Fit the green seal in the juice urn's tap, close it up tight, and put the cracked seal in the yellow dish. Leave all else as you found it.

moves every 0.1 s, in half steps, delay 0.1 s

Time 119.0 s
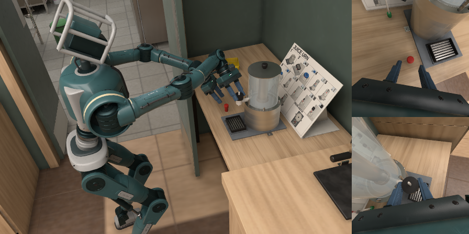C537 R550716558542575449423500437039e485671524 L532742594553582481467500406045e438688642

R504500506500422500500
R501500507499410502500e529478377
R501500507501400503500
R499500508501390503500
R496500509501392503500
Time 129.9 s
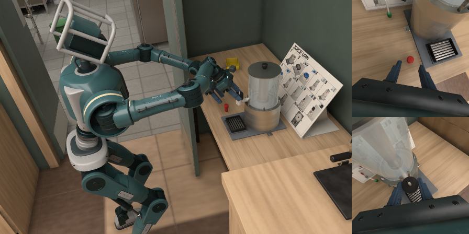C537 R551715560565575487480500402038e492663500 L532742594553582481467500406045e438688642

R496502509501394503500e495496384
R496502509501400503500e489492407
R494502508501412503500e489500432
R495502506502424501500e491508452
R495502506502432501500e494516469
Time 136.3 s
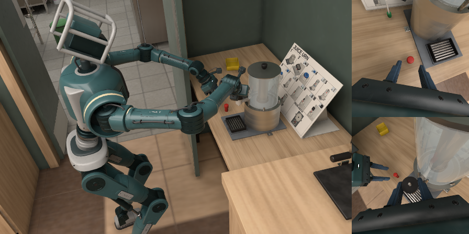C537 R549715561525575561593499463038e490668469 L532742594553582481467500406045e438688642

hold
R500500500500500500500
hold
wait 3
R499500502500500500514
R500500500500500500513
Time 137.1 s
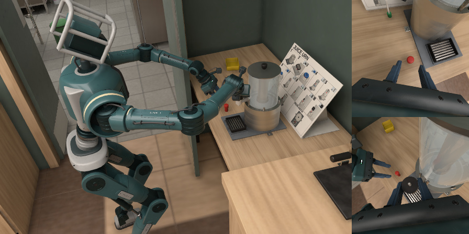C537 R549715562522575562595499468043e491669469 L532742594553582481467500406045e438688642

R500500500
hold
R500500500501514503500
R502500501501538503500
R503500499500554500500
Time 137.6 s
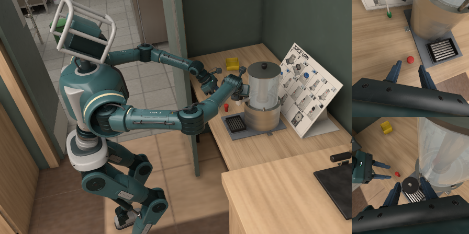C537 R549715562528575560590501457051e490666469 L532742594553582481467500406045e438688642

R503500499498560499500
R503500497500562500500e502468521
R503500497500564500500
R504500495500574500500
R504500495500588500500
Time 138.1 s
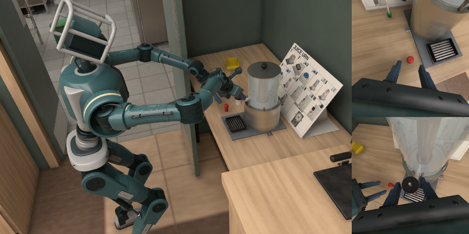C537 R550715561556575534552500415051e491658475 L532742594553582481467500406045e438688642

R502500495500598500500
R503500493498608499500
R501500492498610499500
R498500495498604499500
R496500494500592500500
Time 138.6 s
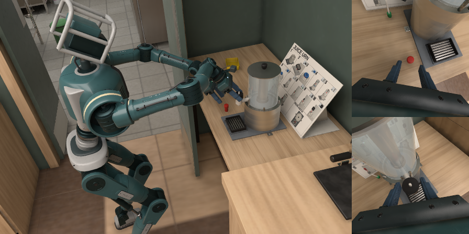C537 R551715559563575481471500404051e492659498 L532742594553582481467500406045e438688642

R495500496500580500500
R496500498500568500500
R496502500498550499500
R498500499498526499500
hold
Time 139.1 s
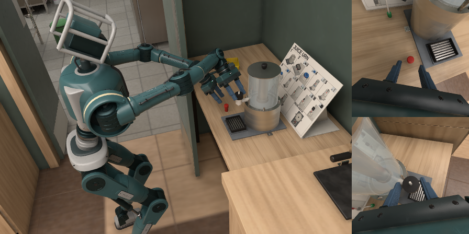C537 R550715559541575448422500438051e484666525 L532742594553582481467500406045e438688642

hold
hold
R500500500501500498460
R500500500501500498460
R501500498500500500460
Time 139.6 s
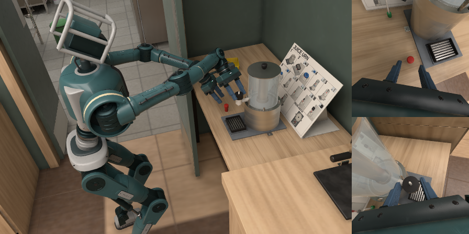C537 R550715559541575448421500439046e483667527 L532742594553582481467500406045e438688642

R500500500500500500460
hold
hold
R502500501500490500500
R504500502502470501500
R504502502502450501500
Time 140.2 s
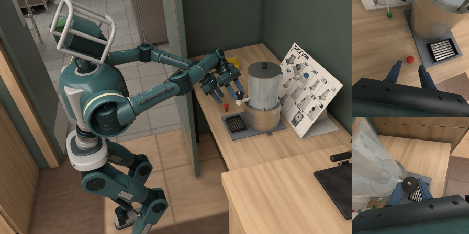C537 R550715559542575449422500437038e484667526 L532742594553582481467500406045e438688642

R503502503501432503500
R503502503501418503500e527460390
R502502505501406503500
R499502506501394503500
R497502507501392503500
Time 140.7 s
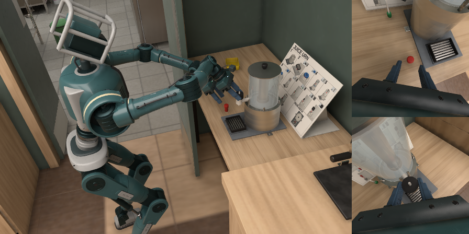C537 R551715560564575484475501403038e491658499 L532742594553582481467500406045e438688642

R497502507499398502500
R495502506499404502500e491502413
R495502506501418503500e490500439
R495502506500428500500
R495502506500436500500
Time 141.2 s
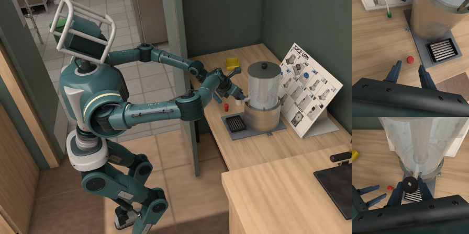C537 R550715561553575539559500420038e490658473 L532742594553582481467500406045e438688642

R496502505502436501500
R494502504502436501500
R494500504502444501500
R496500505502466501500
hold
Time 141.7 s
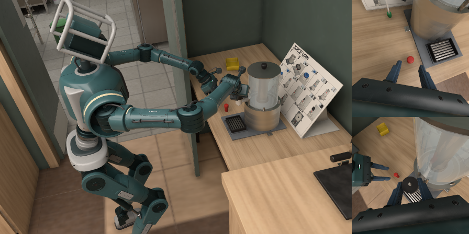C537 R549715561522575562594500466038e490667469 L532742594553582481467500406045e438688642

hold
R498500504502498501514
R498500504502498501513
hold
hold
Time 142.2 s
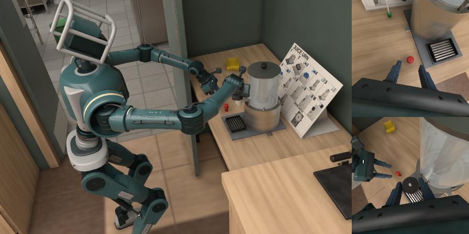C537 R549714562521575563595500469048e491668470 L532742594553582481467500406045e438688642

R500502500500502500500
R501502498497520501500
R503500497497544501500
R503498497500558500500
R503500497500562500500
